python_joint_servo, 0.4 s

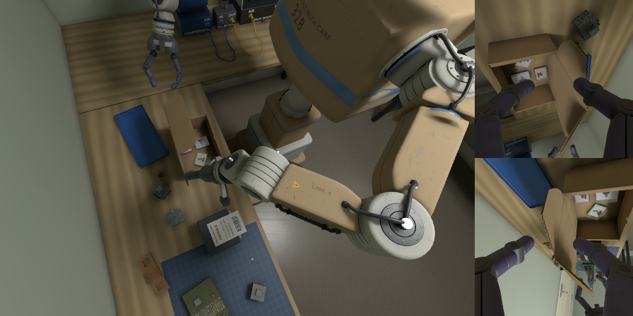R joints 78 46 -87 100 -48 -5 -22, 480 -165 233, 34 52 -79, -91 38 -14, 44, tips 0 -31 146, 0 30 146. L joints 83 39 -93 96 -54 -6 -41, 473 160 215, 27 -41 -87, 95 -3 31, 44, tips 0 31 146, 0 -30 147. Torso joints 625. Base. Camera 511 355 828, -23 -29 -93, -91 41 10
right.servo_j([1.367, 0.803, -1.519, 1.746, -0.831, -0.091, -0.378])
right.gripper.move(0.044)
right.move_thumb(0.000, -0.031, 0.146)
right.move_index(0.000, 0.030, 0.146)
left.servo_j([1.453, 0.682, -1.619, 1.684, -0.937, -0.101, -0.723])
left.gripper.move(0.044)
left.move_thumb(0.000, 0.031, 0.146)
left.move_index(0.000, -0.030, 0.147)
torso.move(0.625)
base.move(0.000, 0.000, 0.000)

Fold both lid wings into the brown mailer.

right.servo_j([1.479, 0.682, -1.620, 1.638, -0.946, -0.102, -0.703])
left.servo_j([1.504, 0.659, -1.655, 1.564, -0.930, -0.031, -0.785])
left.move_index(0.000, -0.030, 0.146)
